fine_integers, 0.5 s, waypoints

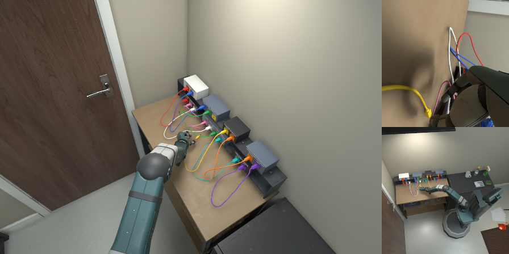R 578 -540 38, 5 -82 -56, 100 5 1, 17, tips 15 25 125, 15 69 125, 6 44 74. Base. Camera -18 -142 977, 54 -35 -76, -52 -86 3
57811,-54024,3840,15867,16642,-8250,1671,1543,2486,12464,1515,6919,12511,641,4393,7383,0,0,0

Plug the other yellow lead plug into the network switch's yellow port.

58867,-58291,1161,16142,16625,-8427,1673,1527,2473,12464,1499,6897,12504,625,4416,7317,1,0,1
